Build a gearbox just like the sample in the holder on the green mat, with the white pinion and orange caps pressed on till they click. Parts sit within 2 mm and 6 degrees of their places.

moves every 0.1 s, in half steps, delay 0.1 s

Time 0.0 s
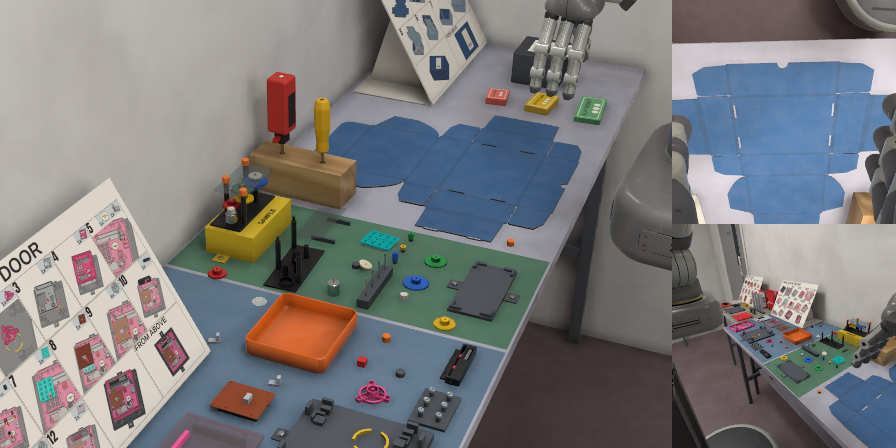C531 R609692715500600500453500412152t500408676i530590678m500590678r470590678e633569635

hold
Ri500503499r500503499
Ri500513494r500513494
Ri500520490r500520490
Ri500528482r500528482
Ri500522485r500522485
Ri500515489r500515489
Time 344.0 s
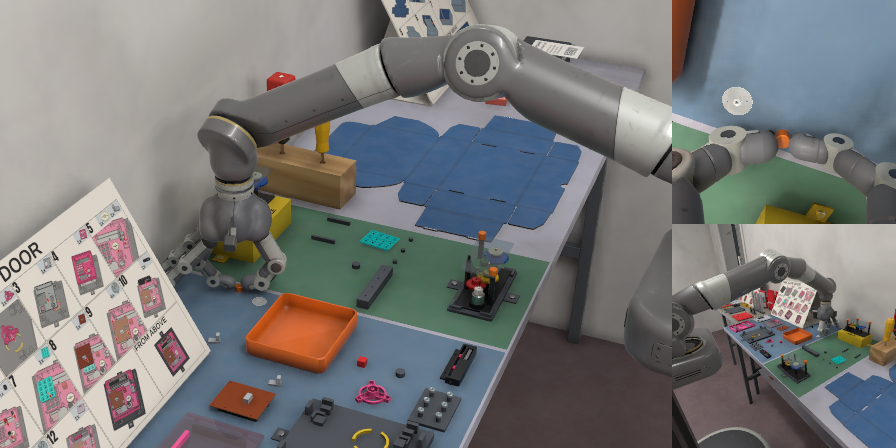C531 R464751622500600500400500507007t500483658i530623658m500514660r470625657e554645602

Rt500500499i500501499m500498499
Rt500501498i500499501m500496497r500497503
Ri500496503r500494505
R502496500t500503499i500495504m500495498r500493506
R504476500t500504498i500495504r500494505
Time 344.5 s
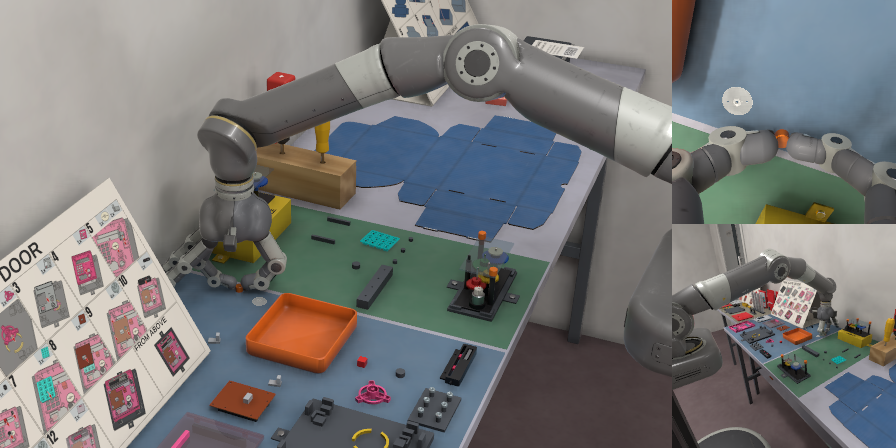C531 R464751622500600500400500507006t500483658i530620661m500512659r470621660e554645602

R510452501i500492506m500494498r500492506
R536432501t500505498i500492506m500493497r500492506
R566430500t500505497i500492506r500492506
R592448500500502498500t500506497i500492505m500492496r500492505
R607470497498504498500
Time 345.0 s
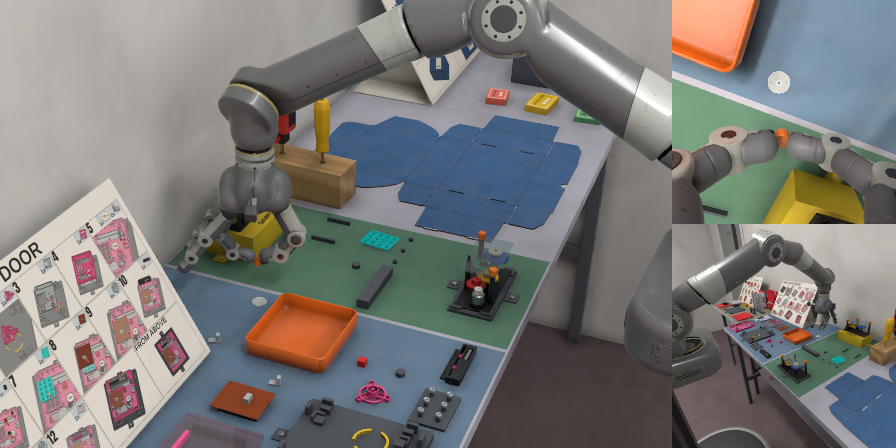C531 R477735622499600501400499507005t500483658i530609669m500512660r470609669e565624604

R617482498498504498500
R625482499i500495503r500495502e582420507
R627482499500504498500i500494503r500494503e584426501
R625482499
R623484499498504498500r500494503
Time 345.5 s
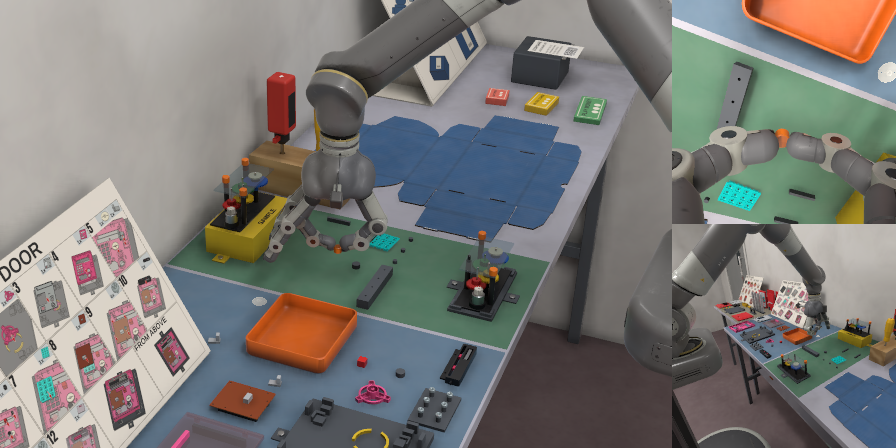C531 R507731622499600501401499510005t500484658i530601674m500512660r470601673e583605604

R625484499i500497501r500495502
R627484499498502498500i500496501
R625482499498504498500
R616484500i500497501r500499501
R606486499498502498500
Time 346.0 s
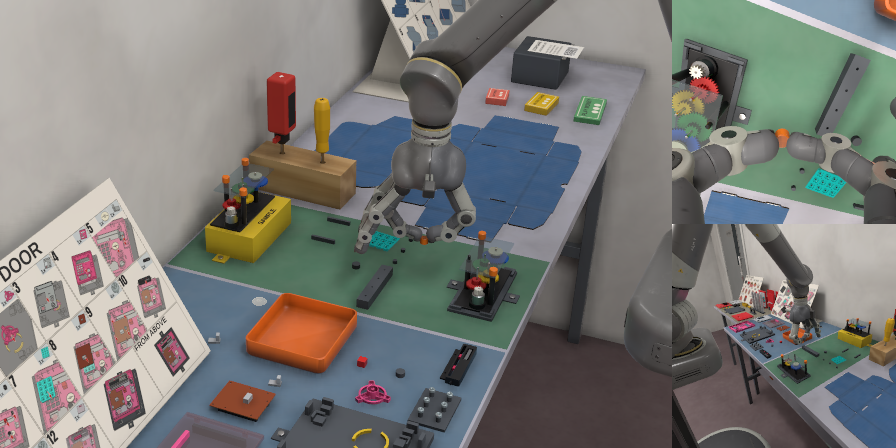C531 R541726622499600500401499513005t500484658i530595676m500512660r470595676e606589597

R580498499
R548514500500502498500
R522516502
hold
hold
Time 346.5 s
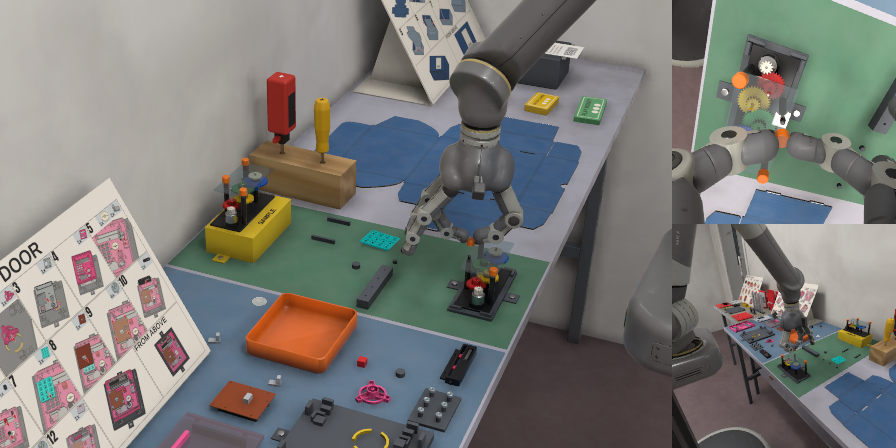C531 R557727622499600500401499514005t500484658i530594676m500512660r470595677e615584591

hold
hold
R498514498496502500500
R497526494494502499500
R498524498
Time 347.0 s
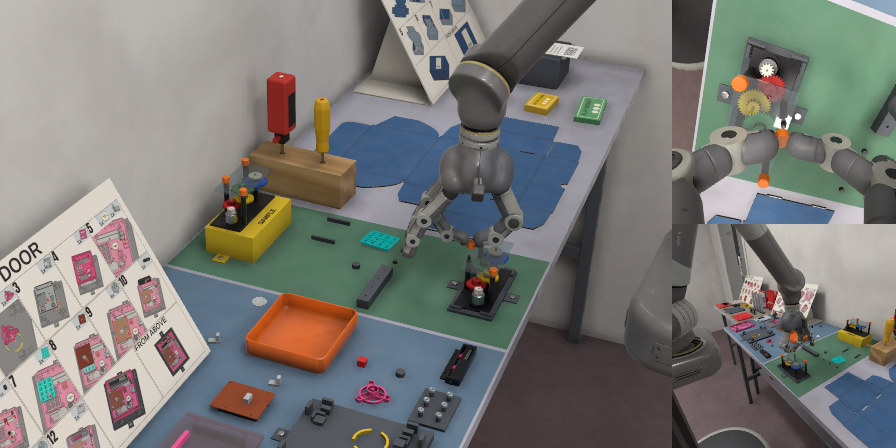C531 R557729621500600498401500515005t500484658i530594676m500512660r470595677e615585593

R500514502
R500510502
R500510502
hold
hold
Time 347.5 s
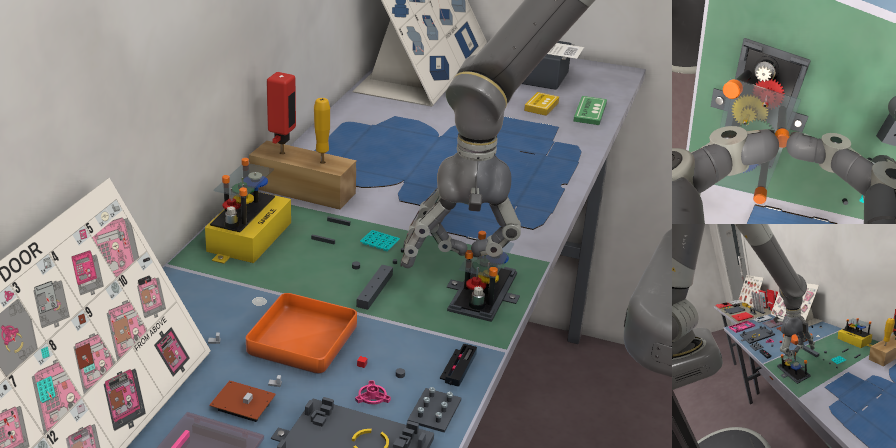C531 R556733621500600498401500515005t500484658i530594676m500512660r470595677e612587597

R500500500
hold
hold
R500502500500500504500
R502506500501500506500
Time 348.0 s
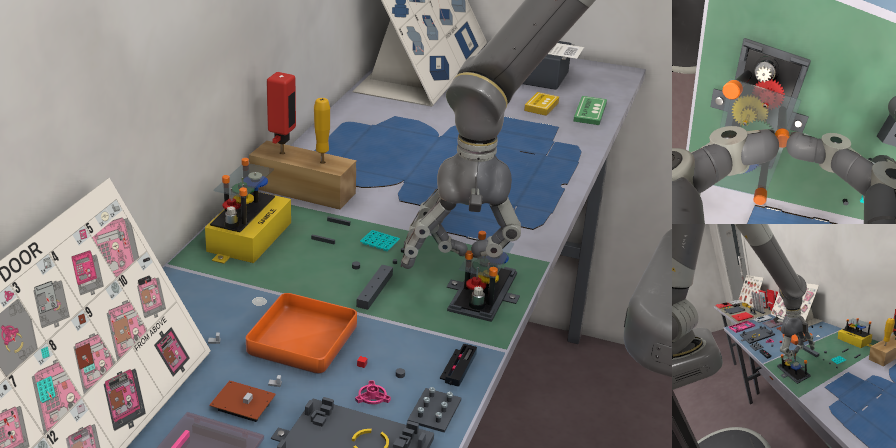C531 R556734621499600498401499515005t500484658i530594676m500512660r470595677e613587597

R502508500501500506500
R502512500501500506500
R502514500501500506500
R502514500499500506500
R500514500500500504500
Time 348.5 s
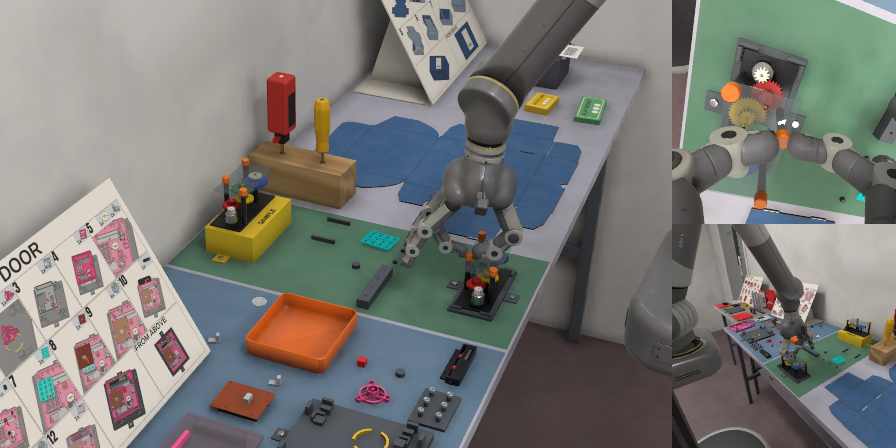C531 R557734621493600499401493515006t500484657i530594676m500513659r470595677e614586596

hold
hold
hold
R500508500
R500502500
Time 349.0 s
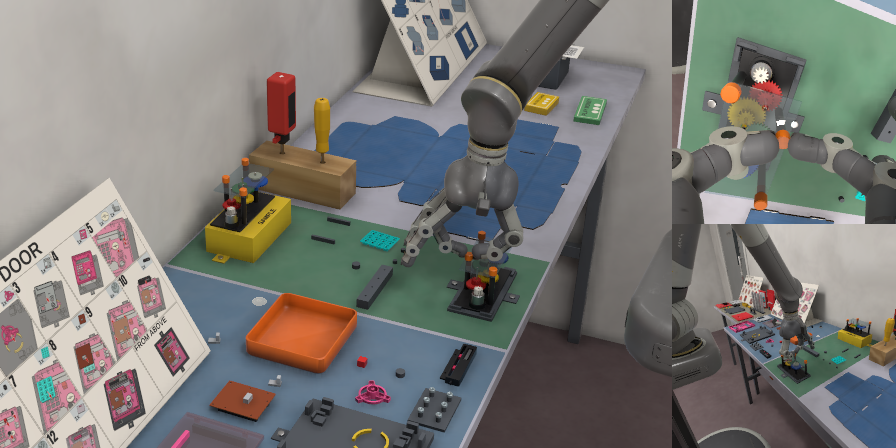C531 R557734621492600499401492515006t500484657i530594676m500513659r470595677e615586596

R500496500
R500492500
hold
R500496498
hold
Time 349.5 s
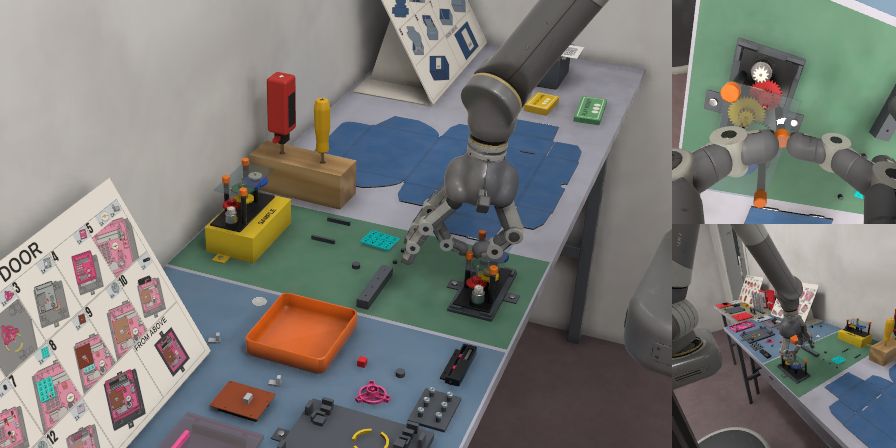C531 R557733621492600499401492515005t500484658i530594676m500512660r470595677e615586595

hold
hold
R500502500
R500506500
hold
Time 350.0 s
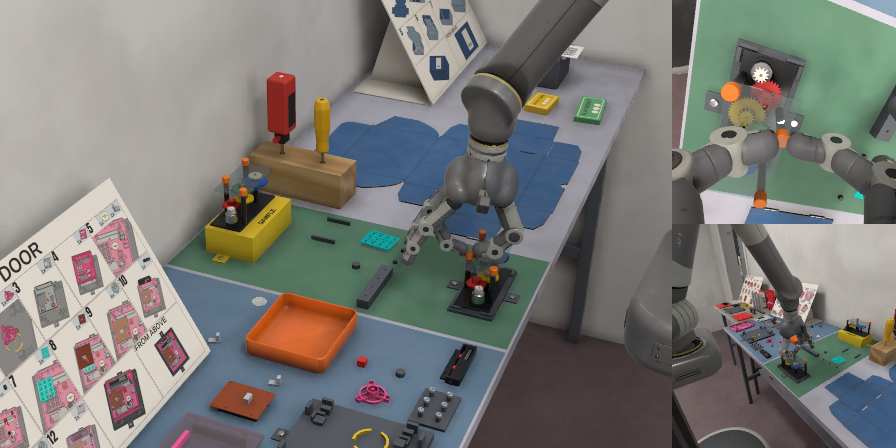C531 R557734621492600499401492515005t500484658i530594676m500512660r470595677e615585595

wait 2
Rt500504498m500494497
Rt500501499m500498499
Rt500499500m500501500
Rt500498500m500502500
Rt500496500m500504500
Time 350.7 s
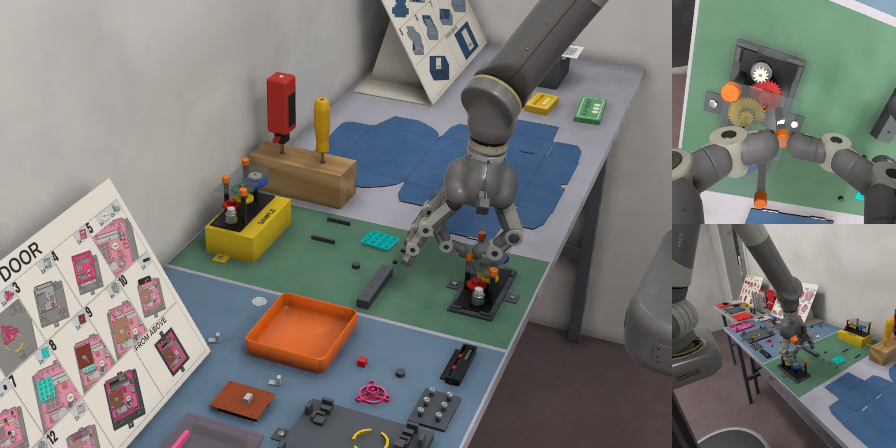C531 R557734621492600499401492515006t500483658i530594676m500513660r470595677e615586596

Rt500497500
Ri500513493m500503500r500513493
Ri500517491r500520488
Ri500521488r500521487
Ri500518488r500516489
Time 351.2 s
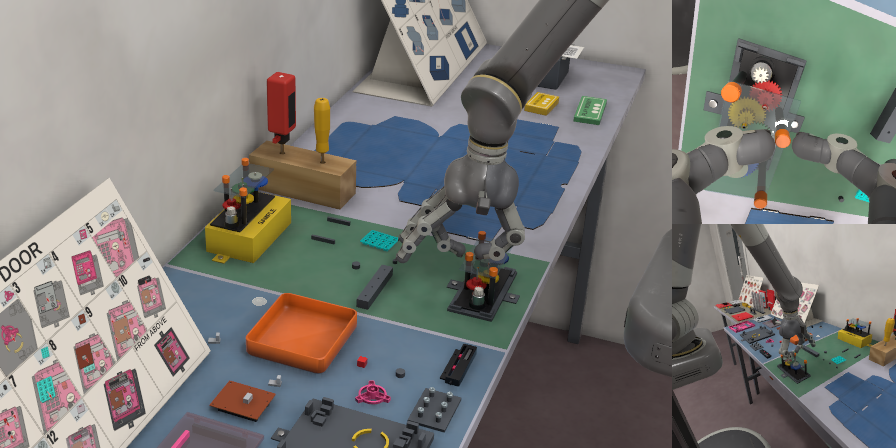C531 R557734621492600499401492515013t500480658i530607670m500517660r470608669e615586596

Ri500514490r500512491
Ri500509493
Ri500505496r500505496
R500496500t500496500m500504499
R500480500t500488502m500513500
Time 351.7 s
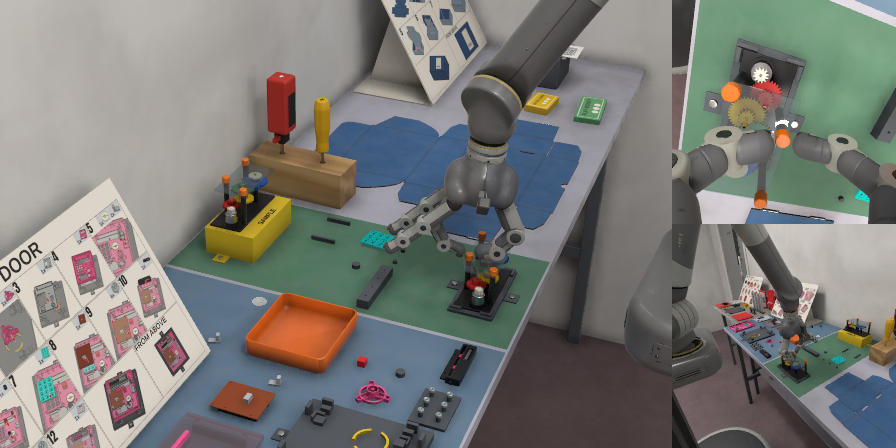C531 R557734621492600499401492515013t500480658i530624658m500517660r470624658e615586596

R502458500t500487502m500513500
R508432501500500498500
R516418497501500494500t500494500
R522416496501500490500
R526422496499500490500t500499499
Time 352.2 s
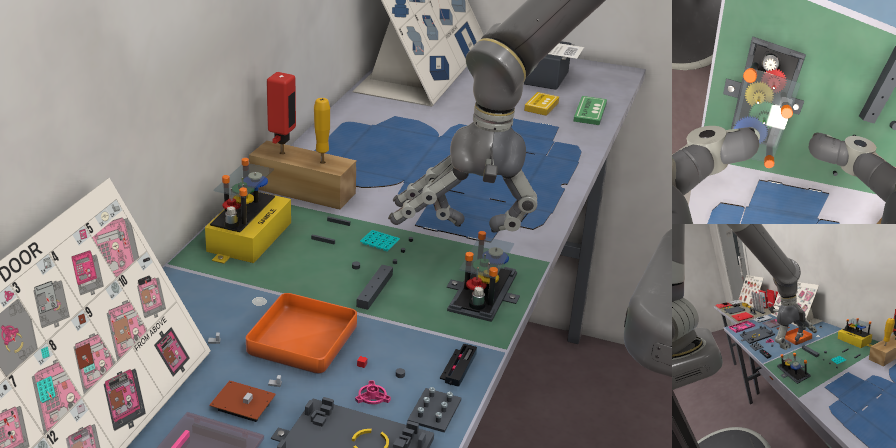C531 R559718621495600500401495515039t500468659i530624657m500530660r470623658e622581585

R522438498499500492500t500500499
R516456497499500492500
R508478499
hold
hold
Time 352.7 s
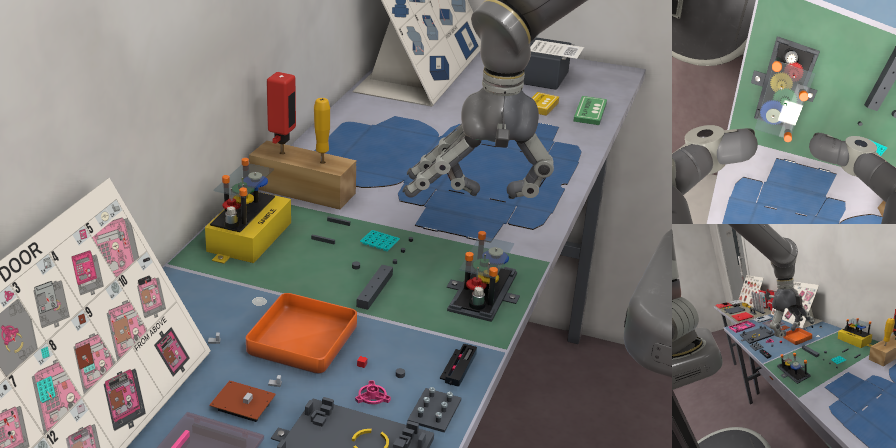C531 R564705620500600500401500515040t500467658i530624657m500530660r470623658e627577572

hold
hold
hold
hold
hold
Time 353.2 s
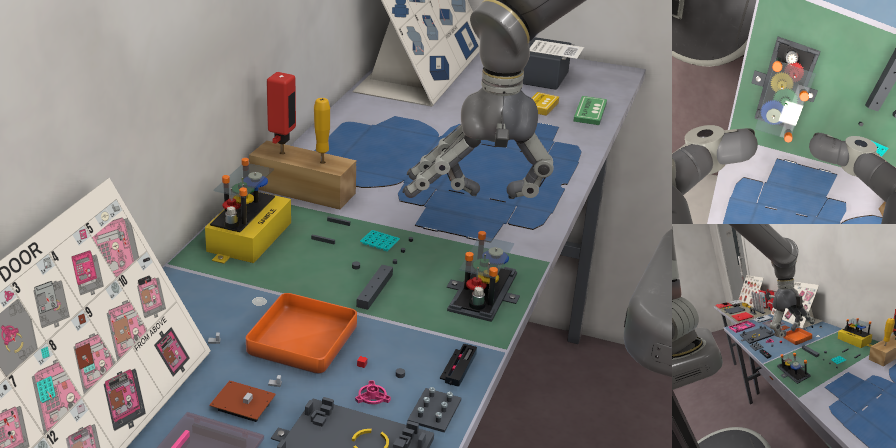C531 R564706620501600499401501515040t500467658i530624657m500530660r470623658e626578572

hold
hold
hold
hold
hold
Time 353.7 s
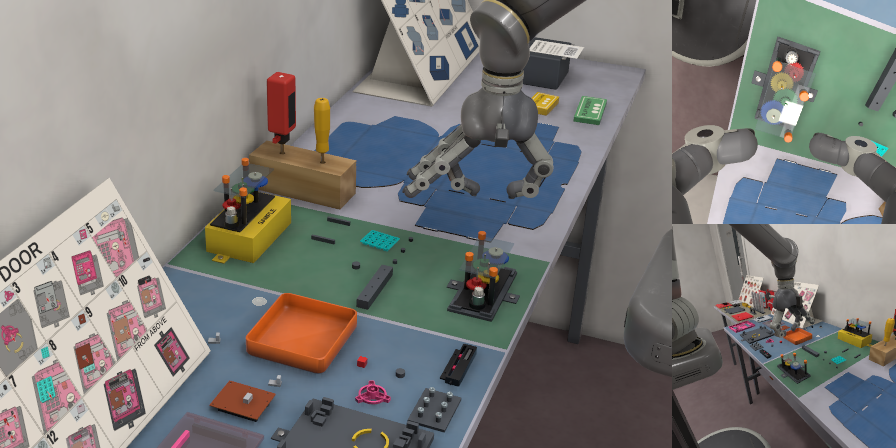C531 R564706620501600499401501515040t500467658i530624657m500530660r470623658e626578573

done
